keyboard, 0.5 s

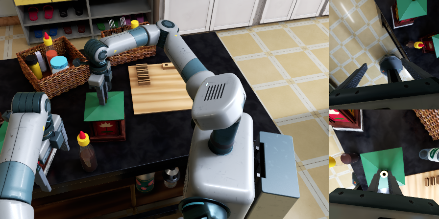R -220 984 926, 0 100 0, 21 0 98, 26. L -285 810 487, 0 100 0, 17 0 99, 128. Base. Camera 1188, 3 75 67, 100 -4 0

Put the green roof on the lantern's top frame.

R> d1 f1 z17
